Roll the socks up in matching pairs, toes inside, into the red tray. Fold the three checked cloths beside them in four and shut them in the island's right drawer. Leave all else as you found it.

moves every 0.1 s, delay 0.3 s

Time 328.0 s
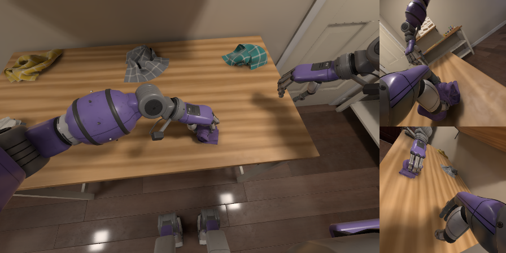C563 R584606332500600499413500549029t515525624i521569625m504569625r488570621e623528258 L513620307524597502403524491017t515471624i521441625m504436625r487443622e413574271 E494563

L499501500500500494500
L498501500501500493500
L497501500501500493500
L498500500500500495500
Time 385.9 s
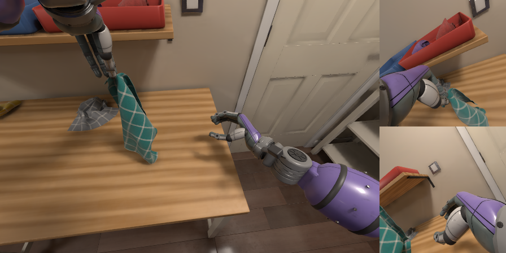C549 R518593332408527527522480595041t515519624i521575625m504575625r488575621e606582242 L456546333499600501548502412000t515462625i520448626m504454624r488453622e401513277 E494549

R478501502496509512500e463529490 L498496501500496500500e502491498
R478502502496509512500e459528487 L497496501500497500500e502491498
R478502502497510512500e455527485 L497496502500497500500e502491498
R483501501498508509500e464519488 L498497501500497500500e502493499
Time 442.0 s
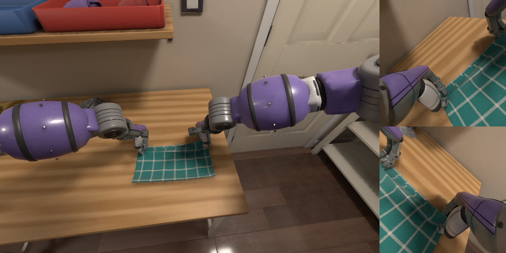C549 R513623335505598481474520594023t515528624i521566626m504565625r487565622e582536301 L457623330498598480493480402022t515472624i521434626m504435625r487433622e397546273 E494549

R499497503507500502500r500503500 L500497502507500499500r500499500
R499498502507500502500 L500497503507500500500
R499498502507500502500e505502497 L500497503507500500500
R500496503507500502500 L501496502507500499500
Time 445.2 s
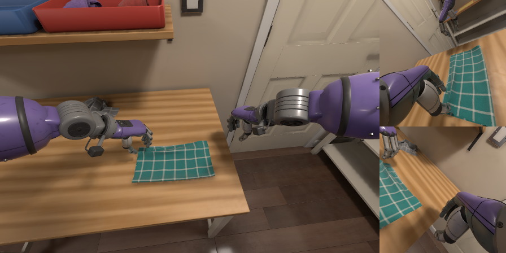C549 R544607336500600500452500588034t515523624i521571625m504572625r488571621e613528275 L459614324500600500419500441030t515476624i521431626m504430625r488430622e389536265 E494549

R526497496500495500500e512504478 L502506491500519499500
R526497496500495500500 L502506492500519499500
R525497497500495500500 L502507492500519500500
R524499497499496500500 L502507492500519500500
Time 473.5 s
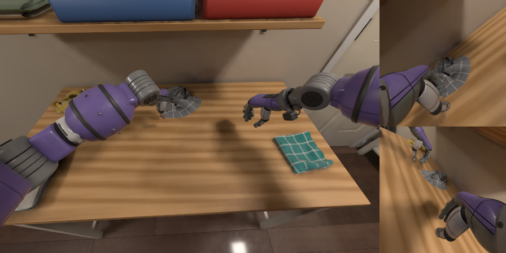C551 R559607342499600501442499582022t515528624i521565625m504566625r488566621e615529268 L478611359500600501492501400021t515472624i521435625m504435626r488434621e420570284 E499551

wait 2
L498504513500499500500
L496507526500498500500
L495508532500497500500
L495509530501497500500
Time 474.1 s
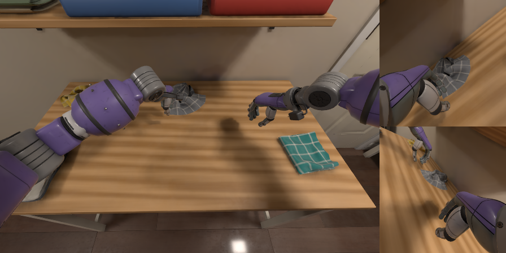C552 R561607342499600501443499582022t515528624i521565625m504566625r488566621e615529267 L480611360500600501491501400022t515472624i521435625m504435626r488434621e421570285 E500552

L496511524501498500500
L497514517
L498514513
L499514511
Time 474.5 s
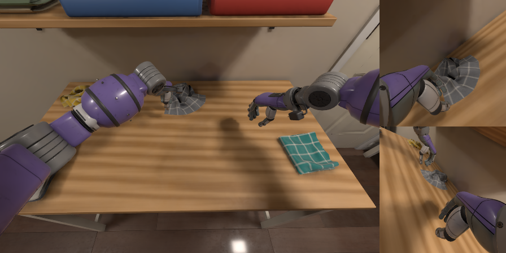C552 R561607342499600501443499582022t515528624i521565625m504566625r488566621e615529267 L477614372500600501495501400022t515472624i521435625m504435626r488434621e428568289 E500552

L499508507
L500503502
L500500500
hold
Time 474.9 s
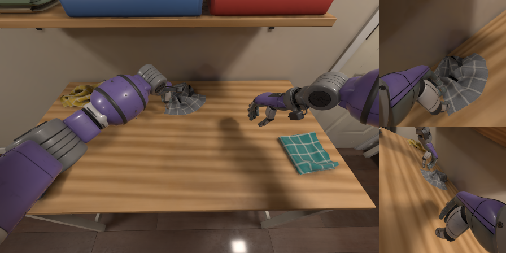C552 R561607342499600501443499582022t515528624i521565625m504566625r488566621e615529267 L477620377500600501495501400022t515472624i521435625m504435626r488434621e433569290 E500552

L500501500
L500504500
L500507499
L500509498
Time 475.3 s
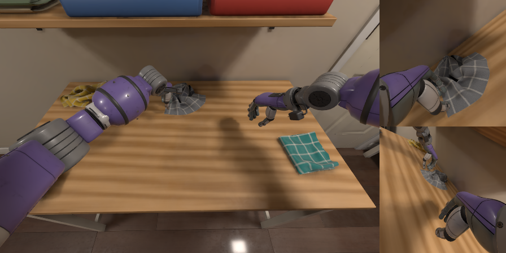C552 R561607342499600501443499582022t515528624i521565625m504566625r488566621e615529267 L477620378500600502495502400022t515472624i521435625m504435626r488434621e432569290 E500552

L500509499
L500510499
L500510500
L500507500
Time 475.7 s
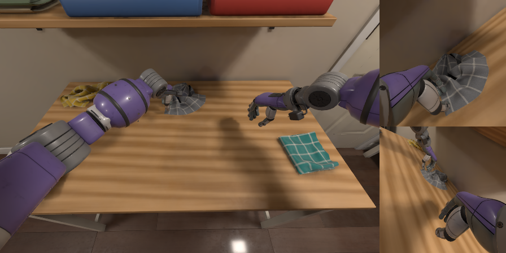C552 R561607342499600501443499582022t515528624i521565625m504566625r488566621e615529267 L477624377500600502495502400022t515472624i521435625m504435626r488434621e433570290 E500552

hold
Lm500499500
hold
Lt500498501i500503500m500503500r500503500
Lt500496500i500505500m500505500r500505500
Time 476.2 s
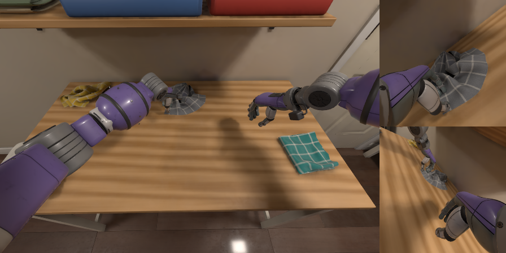C552 R561607342499600501443499582022t515528624i521565625m504566625r488566621e615529267 L477626377500600502495502400022t515472624i521435625m504435625r488434621e434571290 E500552

Lt500495500i500505500m500505500r500505500
Lt500494500i500506500m500505500r500505500
Li500506500m500505500r500505500
Lt500495500i500506500m500505500r500505500
Lt500494500i500506500m500505500r500505500
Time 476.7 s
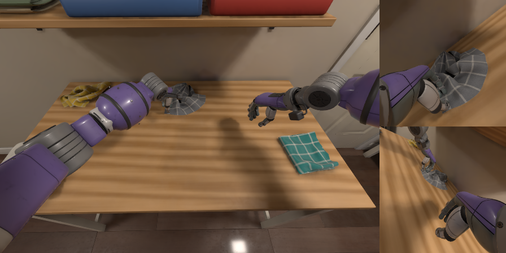C552 R561607342499600501443499582022t515528624i521565625m504566625r488566621e615529267 L477626377500600502495502400012t515468624i521441626m504441625r488440622e434571290 E500552

Lt500494500i500506500m500506500r500505500
Lt500494500i500507499m500506500r500505500
Lt501498499i500507498m500506499r500505500
Lt501490497i499507497m500503498r500505500
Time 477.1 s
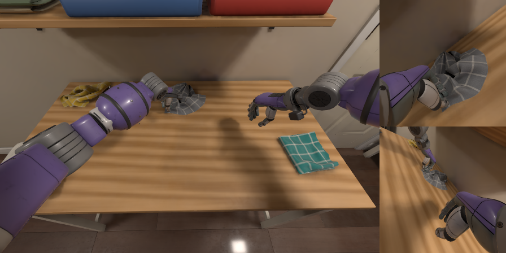C552 R561607342499600501443499582022t515528624i521565625m504566625r488566621e615529267 L477626377500600502495502400001t514463625i521447626m504447626r488447622e434571290 E500552

Lt502479492i498513495m500505496
Lt503469487i497517492m501507496
Lt504468486i497519491m501507496
hold
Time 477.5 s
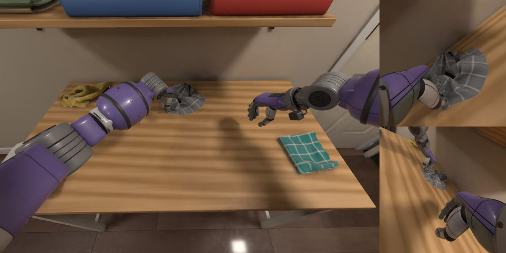C552 R561607342499600501443499582022t515528624i521565625m504566625r488566621e615529267 L477626377500600502495502400000t515462625i522449626m504451625r487453622e434571290 E500552

Lt503470486
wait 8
L498499497500501500500
L496496493500502500500
L495493492500502500500
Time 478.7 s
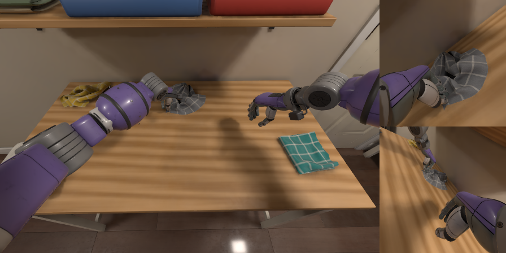C552 R561607342499600501443499582022t515528624i521565625m504566625r488566621e615529267 L477626377500600502495502400000t515460625i522448626m505451624r487453622e434571290 E500552

L495492492500502500500
L494494490500503500500e484497495
L493497487500505500500
L492498486500505500500
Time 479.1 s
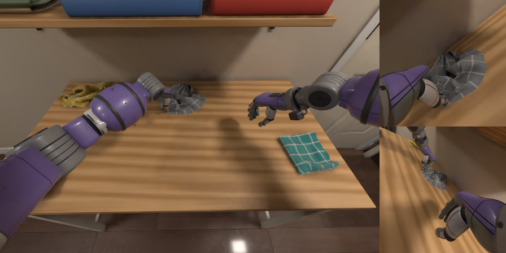C552 R561607342499600501443499582022t515528624i521565625m504566625r488566621e615529267 L475623374500600502492502400000t515459624i522448626m505452624r487453622e429571288 E500552

L492500485499505500500
L492499486499505500500
L493499486500505500500
L492499485500505499500
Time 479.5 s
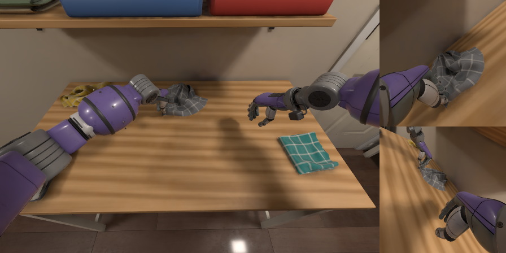C552 R561607342499600501443499582022t515528624i521565625m504566625r488566621e615529267 L472623369500600502486502401000t515459624i522448626m505452624r487453622e422571284 E500552

L492499485500505499500
L492499486499505500500
L493499487499504500500
L495499492500503500500
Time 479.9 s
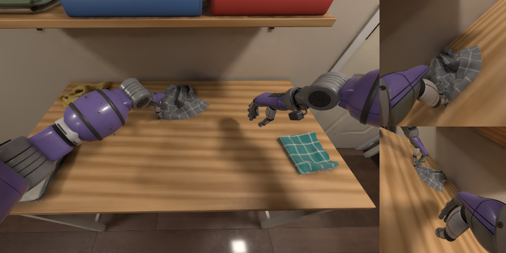C552 R561607342499600501443499582022t515528624i521565625m504566625r488566621e615529267 L469622363501600502479502402000t515459624i522448626m505452624r487453622e415571280 E500552

L498500497500501500500
hold
hold
hold
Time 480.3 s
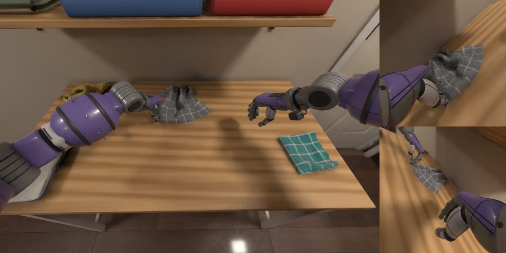C552 R561607342499600501443499582022t515528624i521565625m504566625r488566621e615529267 L467622359501600502474502403000t515459624i522448626m505451624r487453622e411571278 E500552

R488502509
R477504518
R471505523
R472505522
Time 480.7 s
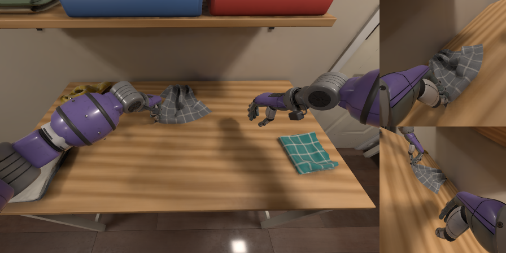C552 R559607343499600501443499582022t515528624i521565625m504566625r488566621e614529269 L467622359500600502475502403000t515459624i522448626m505451624r487453622e411571278 E500552

R472505521
R472505521
R472505522e474502524
R473504522501499500500
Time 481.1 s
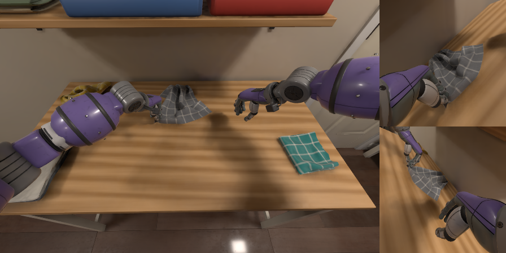C552 R547609352499600500443499582022t515528624i521565625m504566625r488566621e605531280 L467622359500600502475502403000t515459624i522448626m505451624r487453622e411571278 E500552

R472504522
R473505521
R473505522
R473505522
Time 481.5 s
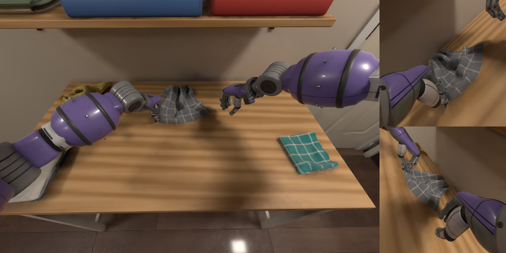C552 R536611361499600501442499582022t515528624i521565625m504566625r488566621e594533290 L467622359500600502475502403000t515459624i522448626m505451624r487453622e411571278 E500552

R475510521
R479515519
R481518519
R483516518
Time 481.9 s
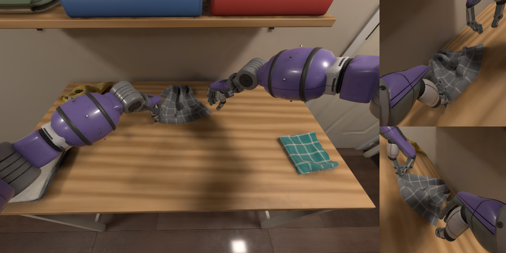C552 R525614370499600501442499582022t515528624i521565625m504566625r488566621e582537297 L467622359500600502475502403000t515459624i522448626m505451624r487453622e411571278 E500552

R489511511
R497504504
hold
hold
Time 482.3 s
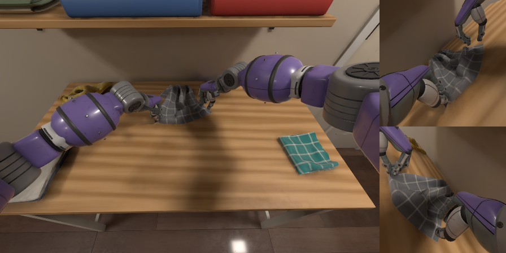C552 R518621377499600501442499582022t515528624i521565625m504566625r488566621e570544300 L467622359500600502475502403000t515459624i522448626m505451624r487453622e411571278 E500552

hold
hold
R500504500
R499508499
R498510498
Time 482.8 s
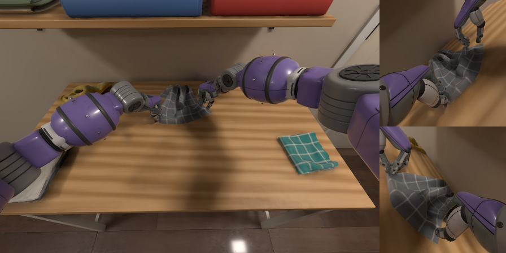C552 R518621377499600501442499582022t515528624i521565625m504566625r488566621e570545300 L467622359500600502475502403000t515459624i522448626m505451624r487453622e411571278 E500552

R499509498
R500510499e497502501
R500510500e496503501
R500506500
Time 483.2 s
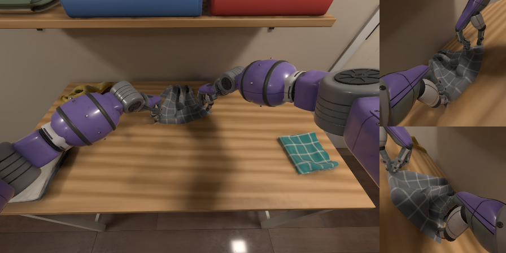C552 R517624377499600501442498582022t515528624i521565625m504566625r488566621e569547299 L467622359500600502475502403000t515459624i522448626m505451624r487453622e411571278 E500552

hold
hold
Rt500503500i500497500m500497500r500498500
Rt500505500i500495500m500495500r500495500
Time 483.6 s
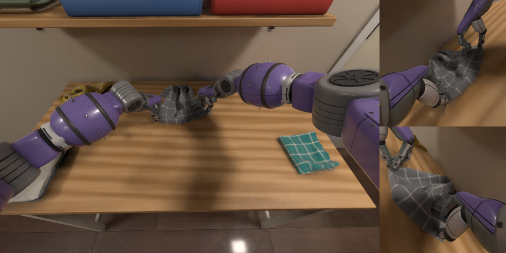C552 R517626377499600501442498582022t515528624i521565625m504565625r488566621e568547300 L467621359500600502475502403000t514459624i522448626m505452624r487453622e411571278 E500552

Ri500494500m500494500
R500503500t500504500i500494500m500494500r500495500
Rt500504500i500494500m500494500r500495500
Rt500504500i500494500m500494500r500495500 L500500500
Rt500505500i500494500m500494500r500495500
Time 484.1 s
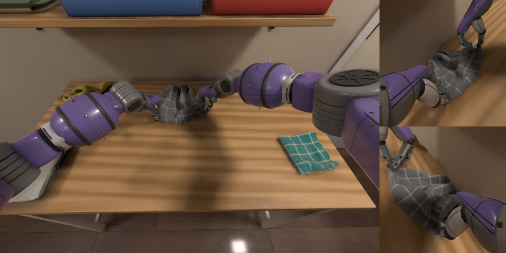C552 R517626377499600501442498582012t515532624i521559626m504559626r488561621e568547300 L467621359500600502475502403000t514459624i522448626m505452624r487453622e411571278 E500552

Rt501505500i500493499m500494500r500495500
Rt501505500i500493498m500494499r500495500
Rt501506500m500495500r500495500
Rt501508498i500495498m501497499r500494500
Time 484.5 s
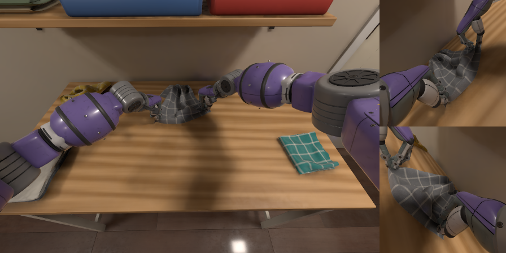C552 R517626377499600501442498582001t514536625i521552626m504551626r488554622e568547300 L467621359500600502475502403000t514459624i522448626m505452624r487453622e411571278 E500552

Rt502520493i499488496m501494497
Rt503530487i498482492m501491495
Rt504532485i497481491m501490494
hold
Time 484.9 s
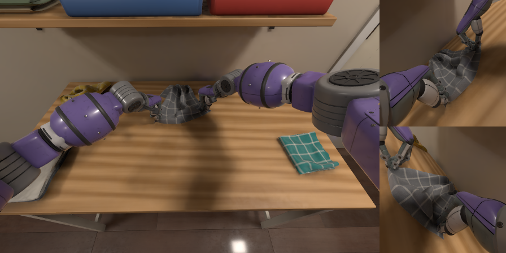C552 R517625377499600502442498582000t515537625i522550626m504549626r488548622e568547300 L467621359500600502475502403000t514459624i522448626m505452624r487453622e411571278 E500552

Rt505525488m501494497
hold
hold
hold
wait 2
